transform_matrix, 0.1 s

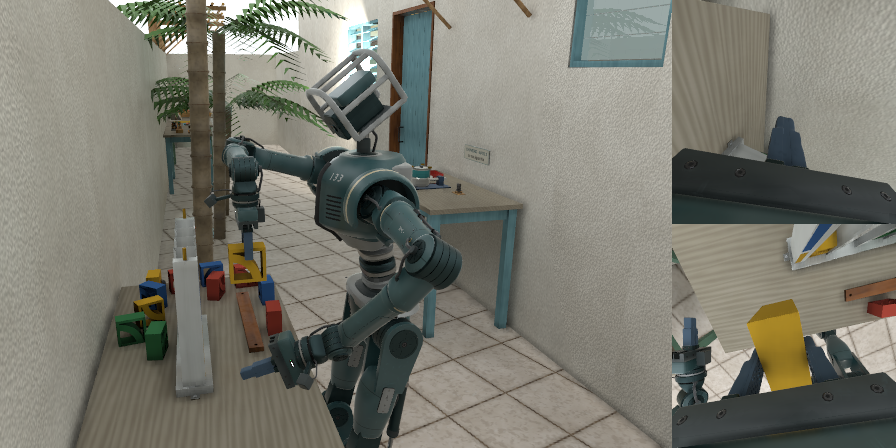R 364 99 425, 0 -1 -100, -1 -100 1, 48. L 401 346 231, 91 -24 -34, 33 -9 94, 0. Base. Camera 492 1413 865, -25 -93 -27, -96 26 0
right matrix: 1.000 -0.010 -0.003 0.364 -0.010 -1.000 -0.006 0.099 -0.003 0.006 -1.000 0.425; gripper: 0.048
left matrix: 0.254 0.328 0.910 0.401 0.967 -0.094 -0.237 0.346 0.008 0.940 -0.341 0.231; gripper: 0.000
base: 0.000 0.000 0.000

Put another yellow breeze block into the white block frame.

right matrix: 0.952 -0.306 0.005 0.382 -0.306 -0.952 -0.008 0.082 0.007 0.006 -1.000 0.456; gripper: 0.038
left matrix: 0.254 0.328 0.910 0.401 0.967 -0.094 -0.236 0.346 0.008 0.940 -0.341 0.231
